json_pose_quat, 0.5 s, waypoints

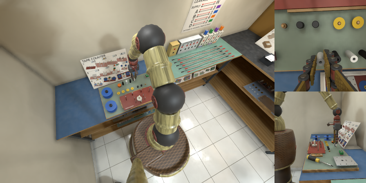R 606 -108 884, 0 -1 -100, 10 100 -1, 16. Camera 38 159 1725, 43 -23 -87, -47 -88 0
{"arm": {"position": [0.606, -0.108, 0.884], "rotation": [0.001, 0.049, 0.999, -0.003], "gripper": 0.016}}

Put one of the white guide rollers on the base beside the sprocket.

{"arm": {"position": [0.414, -0.101, 0.943], "gripper": 0.009}}
